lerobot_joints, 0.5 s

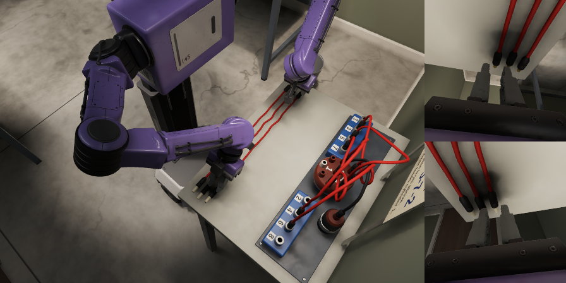R joints 109 42 52 120 50 103 -49, 409 -234 59, 2 -42 -91, 100 5 0, 21. L joints 120 37 40 125 62 92 -37, 384 246 59, -2 43 -90, -100 -5 0, 21. Torso joints 783. Base. Camera 645 -455 867, -37 34 -86, 73 69 -4
{"right_j1.pos": 108.8, "right_j2.pos": 41.6, "right_j3.pos": 52.4, "right_j4.pos": 120.3, "right_j5.pos": 50.1, "right_j6.pos": 103.4, "right_j7.pos": -48.9, "right_grip.pos": 22, "left_j1.pos": 120.5, "left_j2.pos": 37.0, "left_j3.pos": 39.6, "left_j4.pos": 124.5, "left_j5.pos": 62.2, "left_j6.pos": 91.7, "left_j7.pos": -36.8, "left_grip.pos": 22, "t1.pos": 783.1, "forward.pos": 0.0, "left.pos": 0.0, "turn_left.pos": 0.0}

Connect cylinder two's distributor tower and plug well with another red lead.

{"right_j1.pos": 106.0, "right_j2.pos": 41.4, "right_j3.pos": 51.2, "right_j4.pos": 119.0, "right_j5.pos": 48.3, "right_j6.pos": 101.0, "right_j7.pos": -47.3, "right_grip.pos": 22, "left_j1.pos": 117.2, "left_j2.pos": 36.6, "left_j3.pos": 38.6, "left_j4.pos": 123.2, "left_j5.pos": 60.2, "left_j6.pos": 89.4, "left_j7.pos": -34.8, "left_grip.pos": 22, "t1.pos": 783.1, "forward.pos": 0.0, "left.pos": 0.0, "turn_left.pos": 0.0}
